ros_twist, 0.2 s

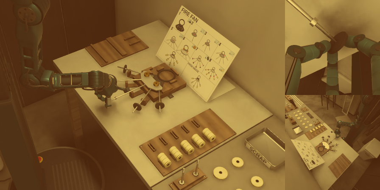R 310 16 51, -6 23 -97, -84 -54 -7, 15, tips 0 -12 153, 25 14 152, -6 4 152. Base. Camera 130 -1201 1324, 20 67 -71, 96 -27 1

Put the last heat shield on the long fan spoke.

twist: {linear: {x: 0.041, y: 0.015, z: -0.001}, angular: {x: 0.00, y: 0.00, z: 0.00}}
gripper: {position: 0.000}
thumb: {thumb_x: 0.000, thumb_y: 0.000, thumb_z: 0.000}
index: {index_x: 0.000, index_y: 0.000, index_z: 0.000}
middle: {middle_x: 0.000, middle_y: 0.000, middle_z: 0.000}
cmd_vel: {linear: {x: 0.000, y: 0.000}, angular: {z: 0.00}}
